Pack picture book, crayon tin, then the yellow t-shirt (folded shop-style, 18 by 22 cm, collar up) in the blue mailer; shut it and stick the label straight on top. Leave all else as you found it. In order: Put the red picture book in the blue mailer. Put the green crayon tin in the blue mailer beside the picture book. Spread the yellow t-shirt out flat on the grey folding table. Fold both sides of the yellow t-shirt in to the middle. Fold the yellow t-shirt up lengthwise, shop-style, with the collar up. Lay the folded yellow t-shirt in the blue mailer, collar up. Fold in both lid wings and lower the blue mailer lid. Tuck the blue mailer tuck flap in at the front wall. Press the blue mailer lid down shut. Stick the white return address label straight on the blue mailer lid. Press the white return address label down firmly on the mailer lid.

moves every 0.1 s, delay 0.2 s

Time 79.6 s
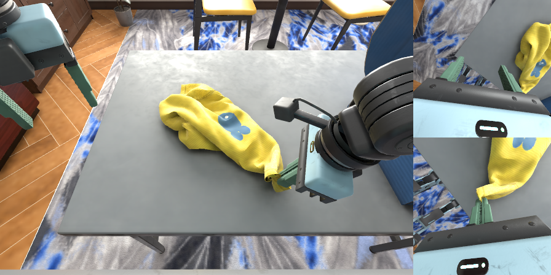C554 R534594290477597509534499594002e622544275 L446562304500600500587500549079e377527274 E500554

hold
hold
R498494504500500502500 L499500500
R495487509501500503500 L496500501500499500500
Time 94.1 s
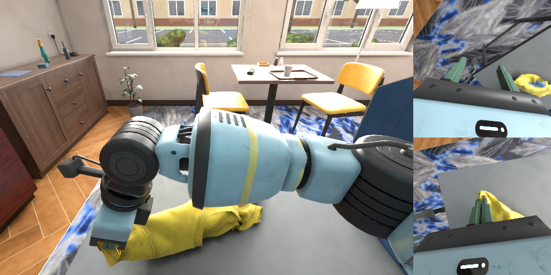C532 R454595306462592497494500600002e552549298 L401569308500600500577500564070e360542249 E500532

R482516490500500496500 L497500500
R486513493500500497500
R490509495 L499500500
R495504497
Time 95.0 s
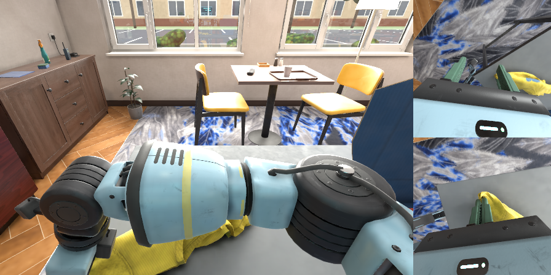C532 R442607300468595498494500600002e537553295 L400570308500600500577500564070e359542248 E500532

R499500499500500500500 E500521
E500549
R500500500 E500574
E500583
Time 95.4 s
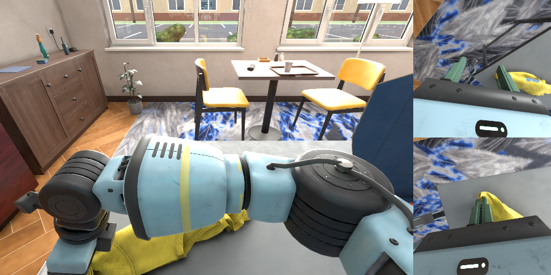C534 R442606300469595498494500600002e536553295 L400569308500600500577500564070e359541248 E500534

E500568
hold
hold
hold
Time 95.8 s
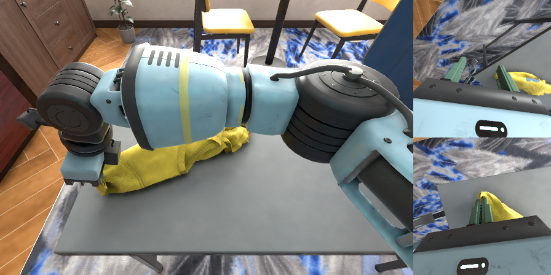C551 R442601302469595498493500600002e536548296 L400564310500600500577500564070e359536249 E500551

hold
hold
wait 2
R500500500500500500540
R500500500500500500540
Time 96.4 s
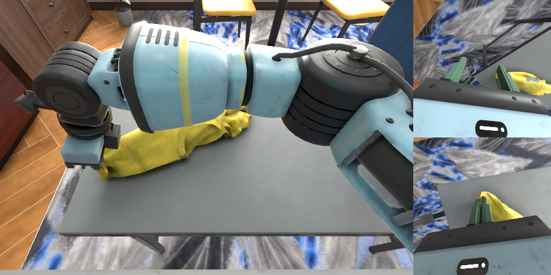C554 R442600302469595498493500600002e536546297 L400563310500600500577500564070e359535250 E500554

R500500500500500500536
hold
hold
hold
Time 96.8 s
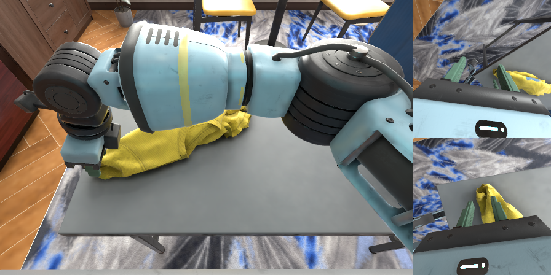C554 R442600302469595498494500600045e536546297 L400563310500600500577500564070e359535250 E500554

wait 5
R502492501500501499500
R504482502500502497504
R508473504500504496500
R512471505500505495506
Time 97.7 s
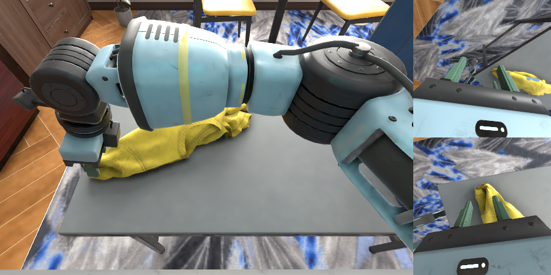C554 R443597303470595498495500600046e536546297 L400563310500600500577500564070e359535250 E500554

R517473507500506494500
R522478508499508494500
R528480508499508494500
R534482509499508494503
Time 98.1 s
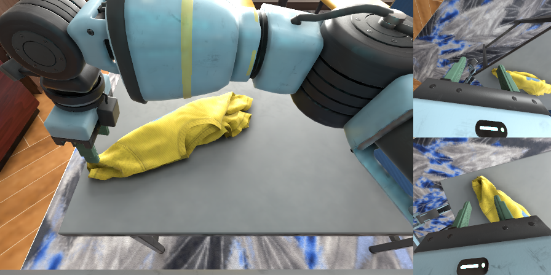C554 R449585305478597500503500600052e537538297 L400563310500600500577500564070e359535250 E500554

R539484509499508494500
R542486509499508494500
R545487510499508494500
R547489509499508494504e533490502
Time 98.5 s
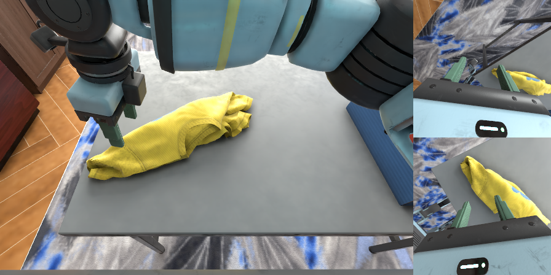C554 R464578309486599501515501599055e546533299 L400563310500600500577500564070e359535250 E500554

R546491509499508494500e533490500
R547493509499509494500e534493499
R546496508499508495500e533495498
R543496507499508496500
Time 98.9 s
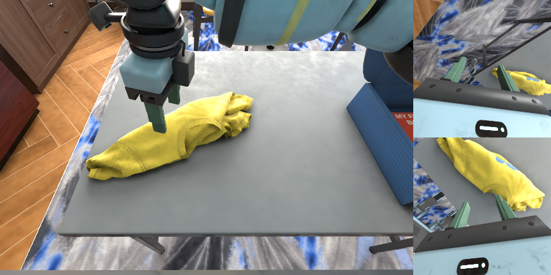C554 R484573313495600501528501596059e561528300 L400562310500600500577500564070e359535250 E500554

R541499506499508497500
R540500506500507498500
R540501506500507500500
R540500506500507500500e537501490
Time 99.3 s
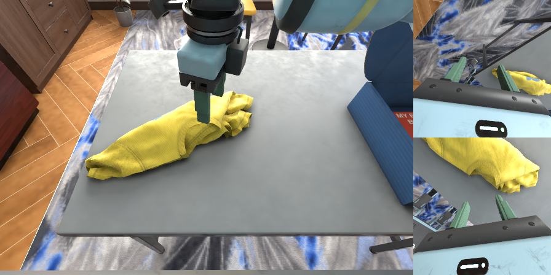C554 R503571316500600500539500592059e576527298 L400562310500600500577500564070e360535250 E500554

R541500506500507500500e533499489
R541500506500507500500
R541500506499507500500
R541500506499507499500
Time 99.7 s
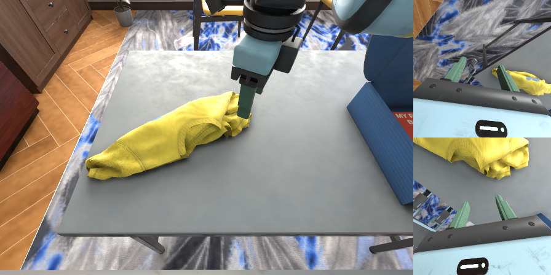C554 R519572318499600501547500588059e591528294 L400562310500600500577500564070e359535250 E500554

R542500505500507499500
R541500504500507500500
R537500504500507500500e525501483
R532500504500506500500e521498484
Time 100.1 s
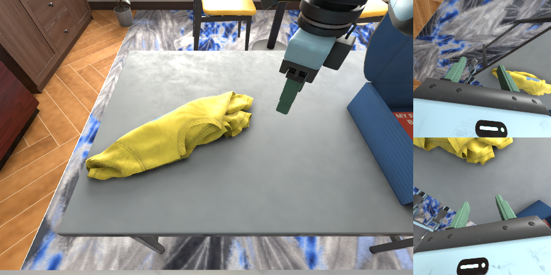C554 R539572321500600500558500582059e606530287 L400562310500600500577500564070e360535250 E500554

R524499502500504500500e515499488
R517499501500503500500e510501492
R509501501
hold
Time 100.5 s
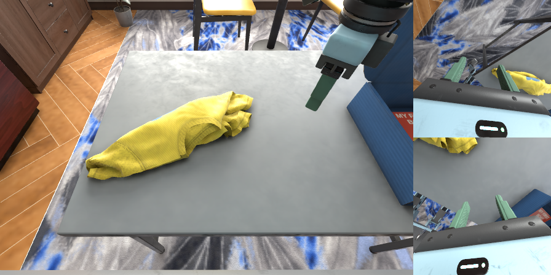C554 R552572322499600500564500577059e615531281 L400562310500600500577500564070e359535250 E500554

hold
hold
R498500501500497499500 L505500499500497500500
R495500502500493500500 L510501499500493500497
R492500503500490500500 L515504498500490500500
